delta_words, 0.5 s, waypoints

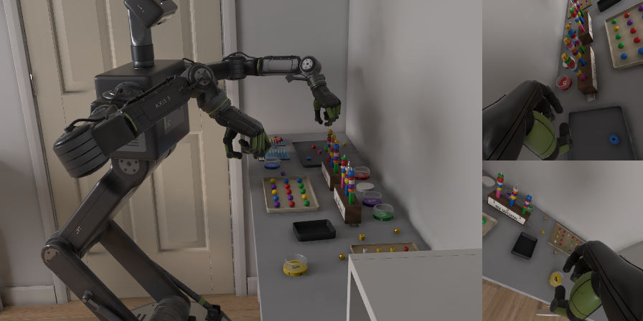R 0 421 1181, 0 100 1, 100 0 -8, 13, tips 17 27 106, 18 67 107, 7 44 74, -10 40 66, -21 39 60. L 271 526 1807, 0 100 -1, -47 1 88, 7, tips 18 -31 106, 18 -63 107, 6 -43 74, -10 -40 66, -21 -40 59. Base. Camera 660, -1 34 94, 100 4 0

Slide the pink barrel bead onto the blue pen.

R right 0 open 1t500499500i500500500m500500500r500501500l500500500 L left 2 down 85 away 78 tipaway 1 cw 16 open 1t500500500i500500500m500500500r500500500l499500499 B500500500
